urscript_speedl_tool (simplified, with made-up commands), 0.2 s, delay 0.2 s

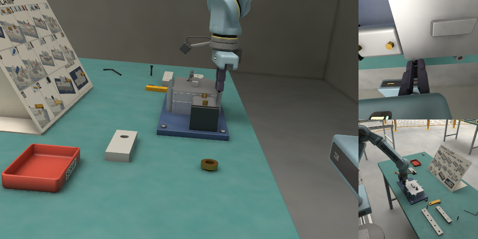R 118 227 987, 0 100 0, -10 0 99, 8. Base. Camera 317, 3 31 95, 100 -8 0

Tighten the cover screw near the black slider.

speedl(in_tool([0.009, -0.003, -0.003, 0.00, 0.00, -2.18]), a=5)
rq_move(172)
set_base([0.000, 0.000, 0.00])
